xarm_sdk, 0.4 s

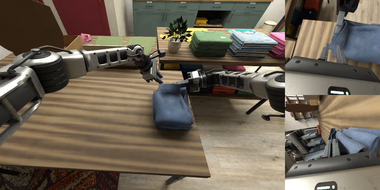R 571 -170 905, 13 92 -36, 9 -37 -92, 4. L 578 -92 945, 17 -60 -78, -97 5 -25, 24. Base. Head 0 49. Camera 118 0 1342, 66 0 -75, 0 -100 0
right.set_servo_cartesian([570.8, -170.0, 905.4, -111.4, -7.6, -5.2])
right.set_gripper_position(29)
left.set_servo_cartesian([577.7, -92.4, 944.7, -162.1, -34.9, -103.5])
left.set_gripper_position(182)
base.move(0.0, 0.0, 0.0)
head.move(-0.1, 48.6)

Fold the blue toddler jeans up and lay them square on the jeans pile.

right.set_servo_cartesian([570.8, -170.1, 905.4, -111.5, -7.5, -5.2])
right.set_gripper_position(36)
left.set_servo_cartesian([581.0, -79.9, 967.8, -157.2, -34.2, -106.3])
head.move(0.1, 48.6)
